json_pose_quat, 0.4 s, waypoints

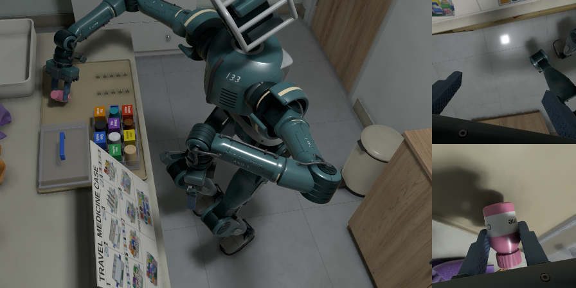R 524 -416 859, 36 20 -91, -50 87 -1, 38. L 381 268 1022, 0 0 -100, -72 -69 0, 110. Base. Camera 778 780 2008, -42 -48 -77, -82 57 9
{"right": {"position": [0.524, -0.416, 0.859], "rotation": [0.203, -0.252, 0.945, 0.051], "gripper": 0.038}, "left": {"position": [0.381, 0.268, 1.022], "rotation": [0.000, -0.920, 0.392, 0.001], "gripper": 0.110}, "base": [0.000, 0.000, 0.000]}

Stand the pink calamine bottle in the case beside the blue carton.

{"right": {"position": [0.518, -0.412, 0.860], "rotation": [0.297, -0.248, 0.918, 0.080], "gripper": 0.034}, "left": {"position": [0.381, 0.269, 1.022]}}
